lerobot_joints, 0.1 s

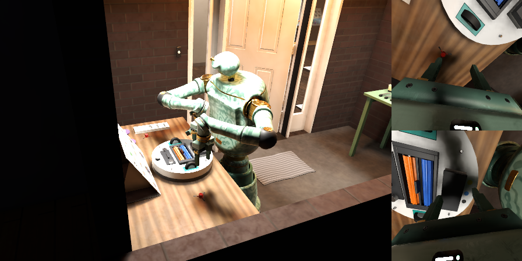R joints 91 8 -84 121 -140 123 145, 316 20 142, 0 0 -100, -97 -25 0, 70. L joints 108 58 -93 119 131 -111 22, 444 250 178, 0 0 -100, -97 -25 0, 68. Torso joints 260. Base. Camera 1134 1255 1022, -47 -74 -49, -85 53 3
{"right_j1.pos": 90.7, "right_j2.pos": 7.5, "right_j3.pos": -83.7, "right_j4.pos": 121.3, "right_j5.pos": -139.5, "right_j6.pos": 123.5, "right_j7.pos": 145.1, "right_grip.pos": 64, "left_j1.pos": 107.6, "left_j2.pos": 57.6, "left_j3.pos": -92.7, "left_j4.pos": 118.9, "left_j5.pos": 130.6, "left_j6.pos": -110.8, "left_j7.pos": 21.7, "left_grip.pos": 62, "t1.pos": 259.5, "forward.pos": 0.0, "left.pos": 0.0, "turn_left.pos": 0.0}

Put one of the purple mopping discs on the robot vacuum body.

{"right_j1.pos": 90.7, "right_j2.pos": 7.5, "right_j3.pos": -83.7, "right_j4.pos": 121.1, "right_j5.pos": -139.5, "right_j6.pos": 123.4, "right_j7.pos": 145.0, "right_grip.pos": 64, "left_j1.pos": 107.5, "left_j2.pos": 57.6, "left_j3.pos": -92.7, "left_j4.pos": 118.6, "left_j5.pos": 130.6, "left_j6.pos": -110.8, "left_j7.pos": 21.5, "left_grip.pos": 62, "t1.pos": 259.5, "forward.pos": 0.9, "left.pos": -23.8, "turn_left.pos": 3.8}
